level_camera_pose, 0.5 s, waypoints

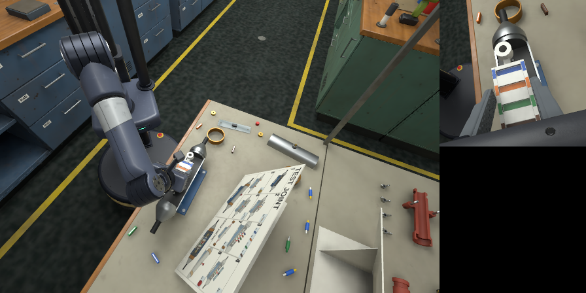R -80 655 339, 26 74 62, 92 0 -38, 48. Base. Camera 785, 7 83 56, 100 -8 0
R480664335526574562592500462048 B500500500

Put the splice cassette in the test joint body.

R480665333526573563592500462045
